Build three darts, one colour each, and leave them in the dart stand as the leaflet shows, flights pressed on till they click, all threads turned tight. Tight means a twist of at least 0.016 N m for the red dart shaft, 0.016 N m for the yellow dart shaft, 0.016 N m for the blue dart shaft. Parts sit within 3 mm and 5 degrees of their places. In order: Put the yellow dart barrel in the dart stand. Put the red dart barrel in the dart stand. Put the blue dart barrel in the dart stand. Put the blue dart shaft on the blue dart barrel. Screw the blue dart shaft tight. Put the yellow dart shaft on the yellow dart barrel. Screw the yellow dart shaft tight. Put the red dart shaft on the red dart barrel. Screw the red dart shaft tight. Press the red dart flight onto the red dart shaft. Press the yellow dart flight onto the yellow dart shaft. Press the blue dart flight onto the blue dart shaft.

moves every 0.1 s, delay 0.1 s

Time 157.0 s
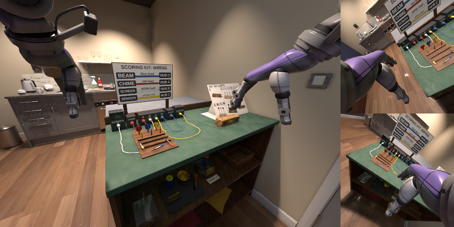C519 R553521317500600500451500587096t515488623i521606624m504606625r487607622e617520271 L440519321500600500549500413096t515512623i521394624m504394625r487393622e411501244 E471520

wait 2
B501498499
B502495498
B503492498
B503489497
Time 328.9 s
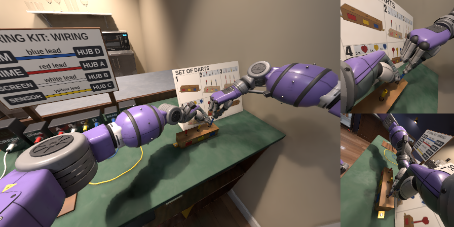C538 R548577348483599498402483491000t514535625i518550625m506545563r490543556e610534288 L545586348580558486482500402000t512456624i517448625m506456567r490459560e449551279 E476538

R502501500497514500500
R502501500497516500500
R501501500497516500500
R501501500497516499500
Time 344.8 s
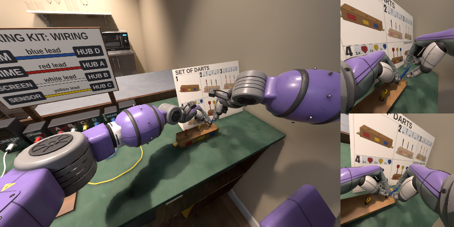C538 R549577347490599507525496597006t515532625i515561625m506544574r490540566e614531282 L545586348580558486482500402000t512456624i517449625m506456567r490459560e449551279 E476538

R500500501503481500500
R500501501502480501500
R501501500502480501500
R502500500503480501500
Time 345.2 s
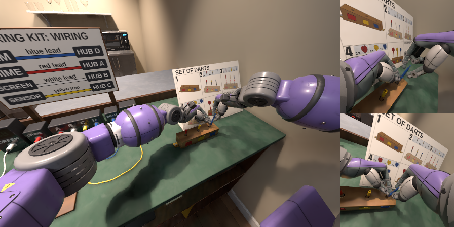C538 R549577348488599507496492600006t515532625i515561625m506544574r490540566e618535275 L545586348580558486482500402000t512456624i517449625m506456567r490459560e449551279 E476538

R501500500503480501500
R501500501502480500500
R501500501502481500500
R501500501502481500500
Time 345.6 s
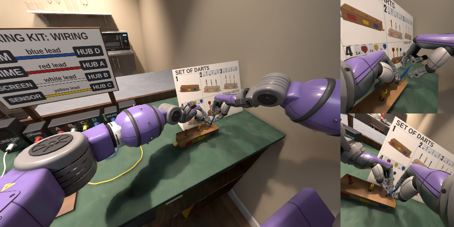C538 R549577348485599507467488594006t515532625i515561625m506544574r490540566e619538270 L545586348580558486482500402000t512456624i517449625m506456567r490459560e449551279 E476538

R501501500502480501500
R501501500503480501500
R501500501503480500500
R500500501502480500500
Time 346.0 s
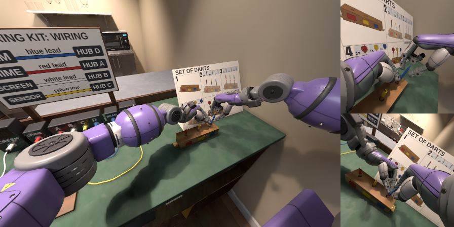C538 R549577348483598506442485580006t515532625i515561625m506544574r490540566e620538269 L545586348580558486482500402000t512456624i517449625m506456567r490459560e449551279 E476538

R500500501502480500500
R501500500503480500500
R501500500503480500500
R501501500502480501500
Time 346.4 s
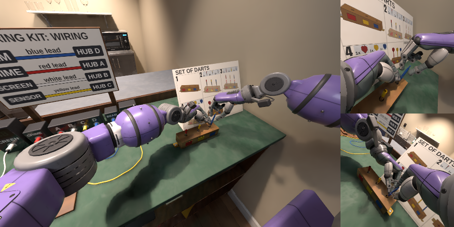C538 R549577348482598504421483559006t515532625i515561625m506544574r490540566e619536271 L545586348580558486482500402000t512456624i517449625m506456567r490459560e449551279 E476538

R500501500502480500500
R500500501503480500500
R501500501503480500500
R501500501502480500500
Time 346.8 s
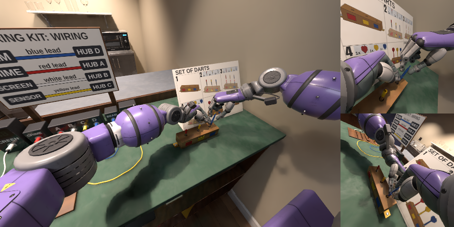C538 R549577347480598502408481534006t515532625i515561625m506544574r490540566e617534277 L545586348580558486482500402000t512456624i517449625m506456567r490459560e449551279 E476538

R500501500502480500500
R500501500502480500500
R501501500502480500500
R501500501502484500500
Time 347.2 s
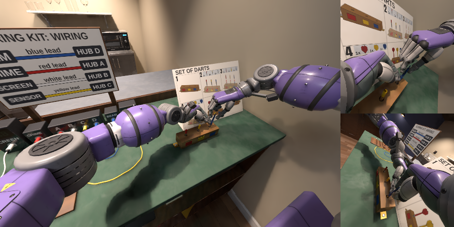C538 R549577347480598500402480505006t515532625i515561625m506544574r490540566e613531284 L545586348580558486482500402000t512456624i517449625m506456567r490459560e449550279 E476538

hold
R501500500500498500500
hold
hold
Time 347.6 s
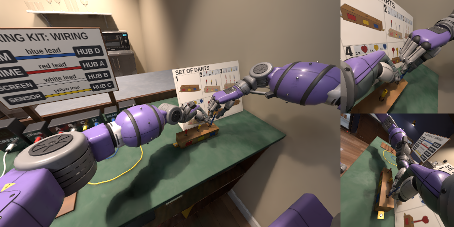C538 R549577347480598499403480490006t515532625i515561625m506544574r490540566e611529287 L545586348580558486482500402000t512456624i517449625m506456567r490459560e449551279 E476538

Rt500506500i500496500
hold
Rt500506500i500495500
Rt500505500i500495500
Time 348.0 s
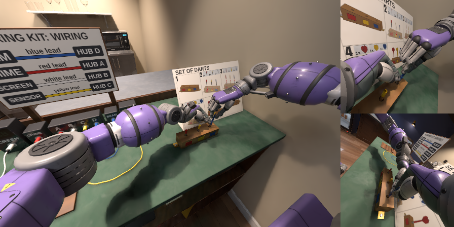C538 R549577347480598499403480490000t515537625i516558625m506544574r490540566e611529287 L545586348580558486482500402000t512456624i517449625m506456567r490459560e449551279 E476538

Rt500502500i501495500
Rt500503499i500498499
Rt501507497i501494497m500500499r500500499
Rt501511496i501491496m500500497r500500497
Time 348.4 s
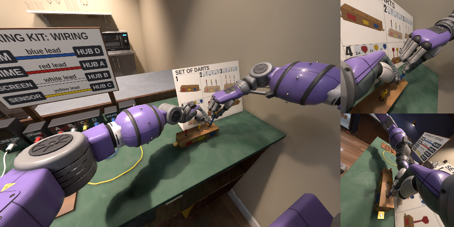C538 R549577347480598499403480490000t515538625i516556626m506544574r490540566e611529287 L545586348580558486482500402000t512456624i517449625m506456567r490459560e449551279 E476538

Rt501510497
Rt501509497m500500497r500500497
Rm500500497r500500497
Rm500500497
Rm500500497r500500497
hold
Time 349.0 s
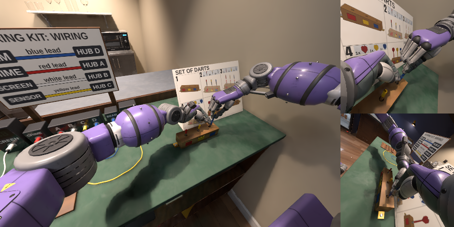C538 R549577347480598499403480490000t515539624i516555625m506544568r490540561e611529287 L545586348580558486482500402000t512456624i517449625m506456567r490459560e449551279 E476538

Rm500500497r500501497
hold
hold
Rm500500497r500501498
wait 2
Rm500501499r500501499
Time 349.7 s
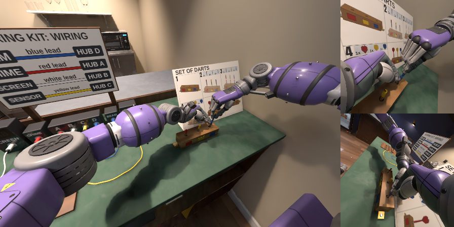C538 R549577347480598499403480490000t515539624i516555625m507544563r490542556e611529287 L545586348580558486482500402000t512456624i517449625m506456567r490459560e449551279 E476538

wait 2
Rt501504498i501496498m500499501r500499501
Rt500496500i501504500m500499503r500499502
Rt498496500i501505500r500499503
Rt496497500i504503500m500500503
Rt492501500i506499500r500500502
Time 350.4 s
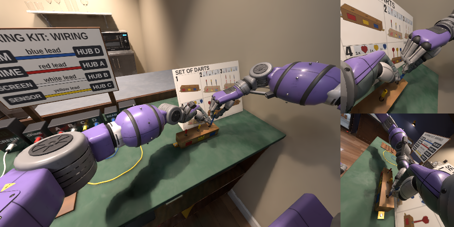C538 R549577347480598499403480490000t515536624i517558625m507544565r490542557e611529287 L545586348580558486482500402000t512456624i517449625m506456567r490459560e449551279 E476538

Rt492504500i508496500m500500502r500500502
Rt495505500i505495500
Rt500507500i500494500m500500501
Rt506508499i496492498m500500501r500499501
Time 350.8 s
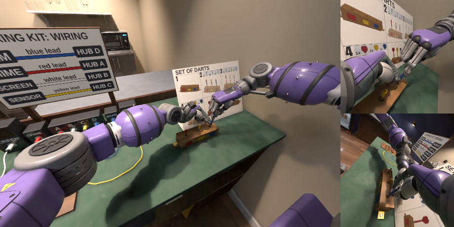C538 R549577347480598499403480490000t506538624i525556625m507544567r490541560e611529287 L545586348580558486482500402000t512456624i517449625m506456567r490459560e449551279 E476538

Rt508509498i495491497
Rt509505499i497495498m500500501
Rr500500501
Rm500500501
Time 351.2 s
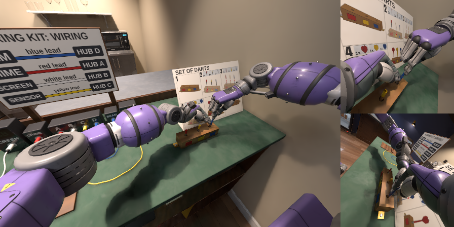C538 R549577347480598499403480490000t508542624i521552625m507544568r490541561e611529287 L545586348580558486482500402000t512456624i517449625m506456567r490459560e449551279 E476538

Rt508506498i498495498
Ri498494498
Rt509508497i498493497
Ri498492497
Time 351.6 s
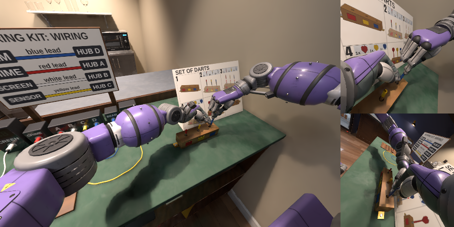C538 R549577347480598499403480490000t510541624i519554625m507544569r490541561e611529287 L545586348580558486482500402000t512456624i517449625m506456567r490459560e449551279 E476538

hold
hold
Rt503499500i499501500
Rt502496500i499504500
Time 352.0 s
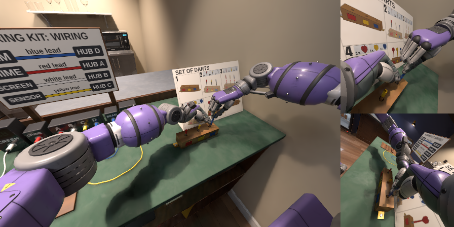C538 R549577347480598499403480490000t513539625i516555626m507544569r490541561e611529287 L545586348580558486482500402000t512456624i517449625m506456567r490459560e449551279 E476538

Rt502495500i500505500
Rt498497500i502503500
Rt494500500i506500500
Rt491504500i508497500
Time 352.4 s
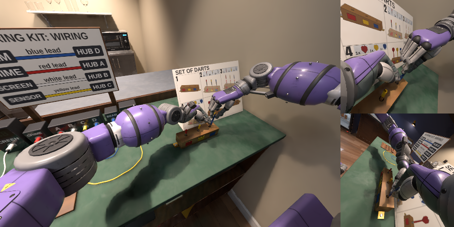C538 R549577347480598499403480490002t515534625i516559626m507544569r490541561e611529287 L545586348580558486482500402000t512456624i517449625m506456567r490459560e449551279 E476538

Rt492505500i507496500
Rt498506499i503495499
Rt504508499i498493498
Rt508509498i495490497
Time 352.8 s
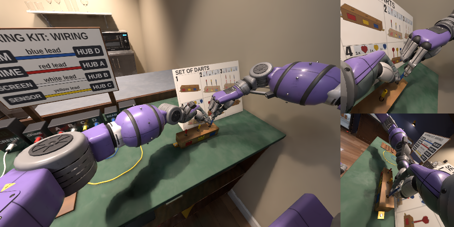C538 R549577347480598499403480490000t506539625i525555625m507544569r490541561e611529287 L545586348580558486482500402000t512456624i517449625m506456567r490459560e449551279 E476538

Rt509506499i496494498
Ri498496499
hold
hold
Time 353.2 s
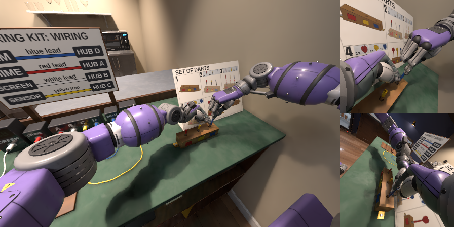C538 R549577347480598499403480490000t509541624i521553625m507544569r490541561e611529287 L545586348580558486482500402000t512456624i517449625m506456567r490459560e449551279 E476538

Ri499495498
Rt507506498
Rt507507498i498494497
hold
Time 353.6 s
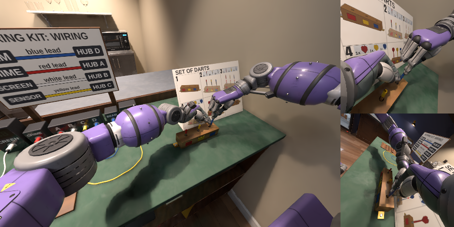C538 R549577347480598499403480490000t510541625i521554625m507544569r490541561e611529287 L545586348580558486482500402000t512456624i517449625m506456567r490459560e449551279 E476538

hold
Rt501500500i501500500
Rt499497500i502502500
Rt498496500i503504500
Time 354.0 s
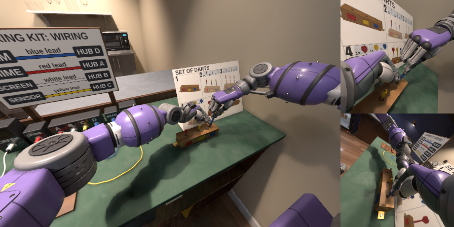C538 R549577347480598499403480490000t510540625i519555625m507544569r490541561e611529287 L545586348580558486482500402000t512456624i517449625m506456567r490459560e449551279 E476538

hold
Rt498499500i503501500
Rt496502500i503498500
Rt496503500i503497500
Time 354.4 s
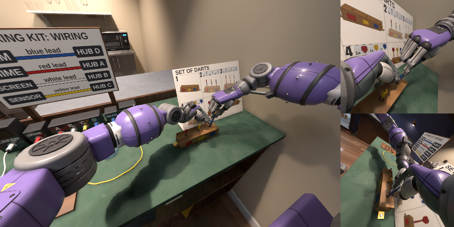C538 R549577347480598499403480490000t508536625i523558625m507544569r490541561e611529287 L545586348580558486482500402000t512456624i517449625m506456567r490459560e449551279 E476538

Rt499504500i501496500
Rt503506499i498495499
Rt508508499i496492498
Rt509509498i496491497
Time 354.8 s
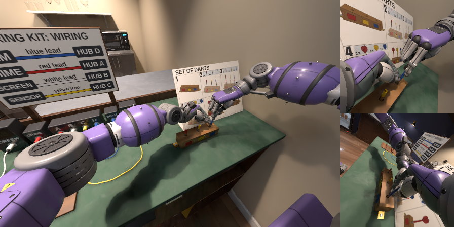C538 R549577347480598499403480490000t506541625i525554625m507544569r490541561e611529287 L545586348580558486482500402000t512456624i517449625m506456567r490459560e449551279 E476538

Rt508505500i497495499
Rt508504499
Ri499496498
Ri499496498
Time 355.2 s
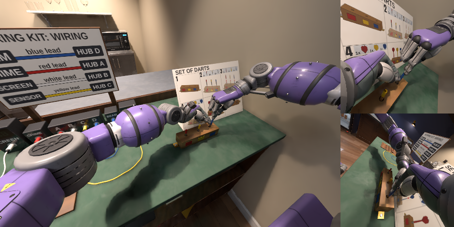C538 R549577347480598499403480490000t509541625i521553626m507544569r490541561e611529287 L545586348580558486482500402000t512456624i517449625m506456567r490459560e449551279 E476538

hold
hold
hold
hold
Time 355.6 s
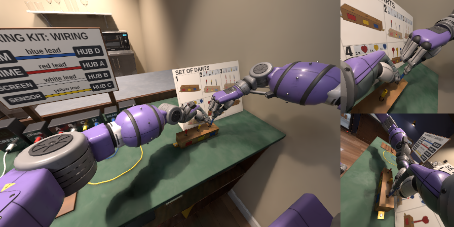C538 R549577347480598499403480490000t510540625i520554625m507544569r490541561e611529287 L545586348580558486482500402000t512456624i517449625m506456567r490459560e449551279 E476538

hold
Rt503507499i501494498
Rt498503499i503498499
Rt495499500i505502500
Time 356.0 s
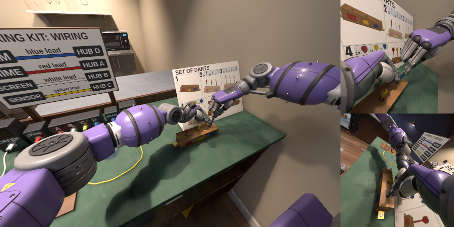C538 R549577347480598499403480490000t511540625i521554626m507544569r490541561e611529287 L545586348580558486482500402000t512456624i517449625m506456567r490459560e449551279 E476538

Rt496498500i503503500
Rt500496500i499505500
Rt505495500i495505500
Rt508495500i493504500
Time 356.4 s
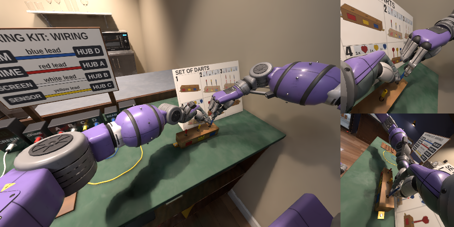C538 R549577347480598499403480490000t506539625i525556625m507544569r490541561e611529287 L545586348580558486482500402000t512456624i517449625m506456567r490459560e449551279 E476538

Rt499500500i501500500
Rt501500500i499500500m500500502r500500501
Rt503499499i497501500m500499505r500500504
Rr500500504
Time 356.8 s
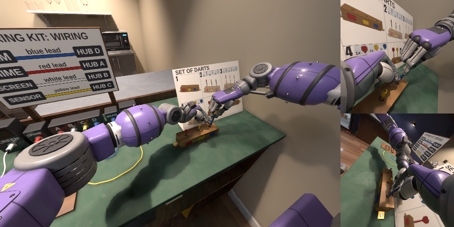C538 R549577347480598499403480490001t510536625i521559625m507544570r490541562e611529287 L545586348580558486482500402000t512456624i517449625m506456567r490459560e449551279 E476538

Rt503507500i497497500
Rt501504500
Rt500505500i499496500
Rt500500499i500496500
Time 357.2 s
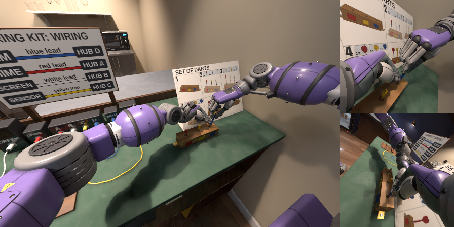C538 R549577347480598499403480490000t515538625i516558625m507543574r490541566e611529287 L545586348580558486482500402000t512456624i517449625m506456567r490459560e449551279 E476538

Rt501503499i500499499
Rt501508498i501495498m500500499r500500499
Rt501511497i501493497m500500497r500500497
hold
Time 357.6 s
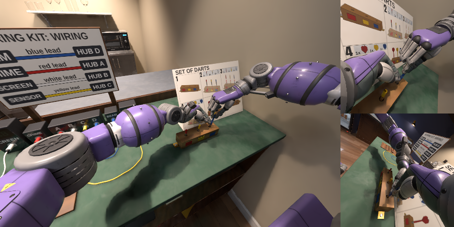C538 R549577347480598499403480490000t515538625i516556625m507543574r490541565e611529287 L545586348580558486482500402000t512456624i517449625m506456567r490459560e449551279 E476538

Ri501493498m500500497r500500497
Rm500500497r500500497
Rm500500497
Rm500500497r500500497
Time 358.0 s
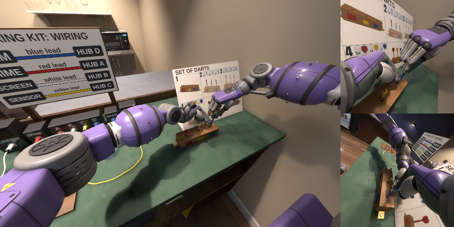C538 R549577347480598499403480490000t514539624i516556625m507544570r490541561e611529287 L545586348580558486482500402000t512456624i517449625m506456567r490459560e448551279 E476538

hold
Rm500500497r500501497
hold
Rm500500497r500501498
hold
hold
Rm500501498r500501499
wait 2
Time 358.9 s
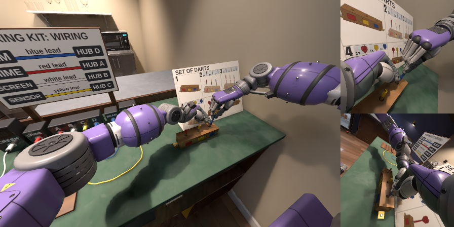C538 R549577347480598499403480490000t514539625i516556625m507544563r490543556e611529287 L545586348580558486482500402000t512456624i517449625m506456567r490459560e449551279 E476538

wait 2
Rt501506498i501494498m500500501r500500501
Rt500497500i501503500m500500502r500499502
Rt499495500i501505500m500500503
Rt496497500i503504500r500499502
Rt493501500i506500500m500500502r500500502
Rt492504500i508496500m500500502r500500502
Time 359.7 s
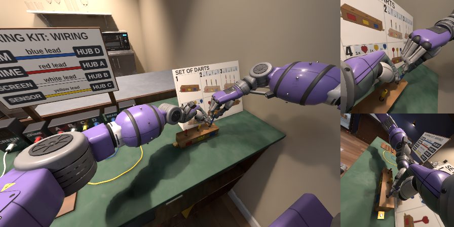C538 R549577347480598499403480490002t513535625i518560625m507545565r490542558e611529287 L545586348580558486482500402000t512456624i517449625m506456567r490459560e449551279 E476538

Rt494506500i505495500
Rt499506500i501494500m500500502r500500501
Rt505508499i497492498r500500501
Rt509509498i496491497
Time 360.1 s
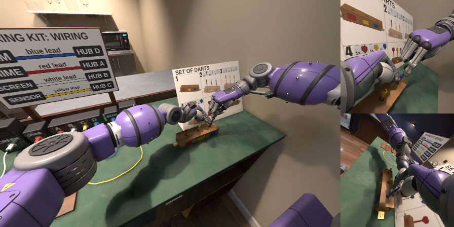C538 R549577347480598499403480490000t505540625i525555625m507545568r490542560e611529287 L545586348580558486482500402000t512456624i517449625m506456567r490459560e449551279 E476538

Rt509505499i496495498r500500501
hold
Rt508505499i498496499
Rt509506498i499495498m500500501
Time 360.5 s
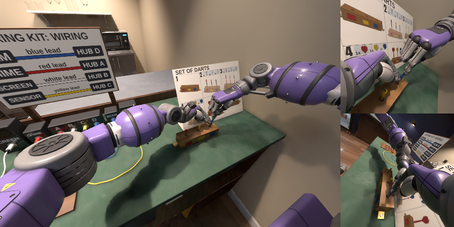C538 R549577347480598499403480490000t508542625i521553625m507545568r490542561e611529287 L545586348580558486482500402000t512456624i517449625m506456567r490459560e449551279 E476538

Ri498494498
Rt508508497i498493497
Rt508509497
hold
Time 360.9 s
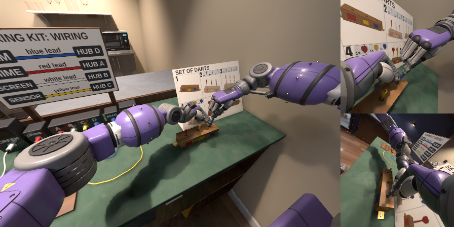C538 R549577347480598499403480490000t511540625i518554626m507545569r490542561e611529287 L545586348580558486482500402000t512456624i517449625m506456567r490459560e449551279 E476538

Rr500500501
Rt504499500i499501500
Rt504496500i499504500
Rt504495500i499505500
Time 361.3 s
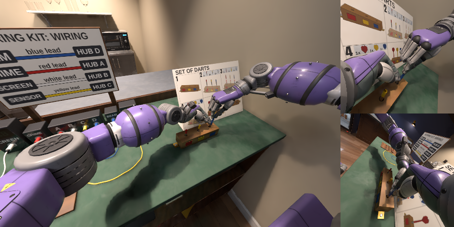C538 R549577347480598499403480490000t513539625i517556626m507545569r490542561e611529287 L545586348580558485482500402000t512456624i517449625m506456567r490459560e449551279 E476538

Rt499497500i500504500
Rt494500500i505501500
Rt490503500i508497500
Rt491505500i508495500
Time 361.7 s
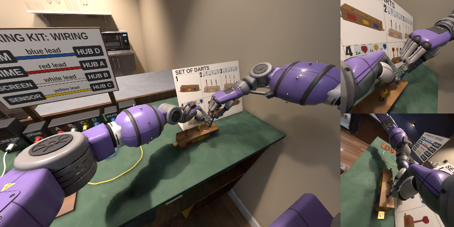C538 R549577347480598499403480490002t513535625i518560626m507545569r490542562e611529287 L545586348580558486482500402000t512456624i517449625m506456567r490459560e449551279 E476538

Rt496506499i504494499
Rt503508499i499493498
Rt508509499i496491498
Rt509508499i496492498
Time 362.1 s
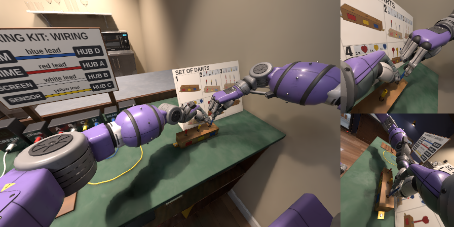C538 R549577347480598499403480490000t506541624i525553625m507545569r490542562e611529287 L545586348580558486482500402000t512456624i517449625m506456567r490459560e449551279 E476538

Rt508504500i497496499
Rt508504499
Rt509505499i498496498
Rt509506498
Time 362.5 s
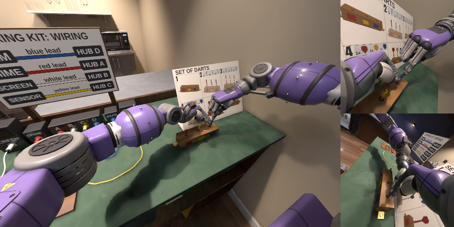C538 R549577347480598499403480490000t508542625i521552625m507545569r490542562e611529287 L545586348580558486482500402000t512456624i517449625m506456567r490459560e449551279 E476538

Rt509507497i498494497
Ri498493497
Rt508509497
hold
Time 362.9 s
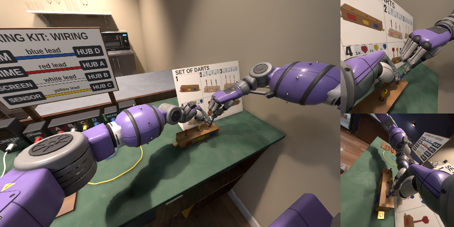C538 R549577347480598499403480490000t511540624i518555625m507545569r490542562e611529287 L545586348580558486482500402000t512456624i517449625m506456567r490459560e449551279 E476538

hold
Rt504498500i499503500
Rt503495500i498506500
Rt502495500i499505500
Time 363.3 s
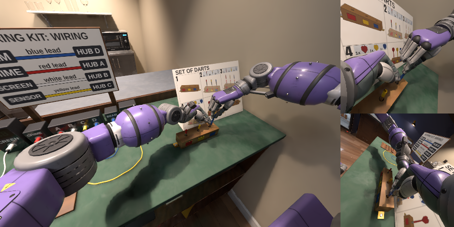C538 R549577347480598499403480490000t513539625i517556625m507545569r490542562e611529287 L545586348580558485482500402000t512456624i517449625m506456567r490459560e449551279 E476538

Rt496498500i503502500
Rt491502500i507499500
Rt490505500i509496500
Rt494506500i506495500
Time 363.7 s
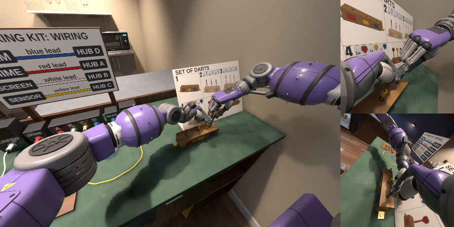C538 R549577347480598499403480490002t511535625i519560625m507545569r490542562e611529287 L545586348580558486482500402000t512456624i517449625m506456567r490459560e449551279 E476538

Rt501507499i501493499
Rt506509499i496491498
Rt509509498i495491497
Rt509505500i497496499
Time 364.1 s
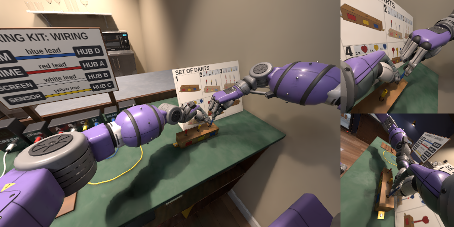C538 R549577347480598499403480490000t507543625i523552625m507545569r490542562e611529287 L545586348580558486482500402000t512456624i517449625m506456567r490459560e449551279 E476538

Rt508504499
Rt508505498i498496498
Rt508506498i498495498
Rt508507497i498494497
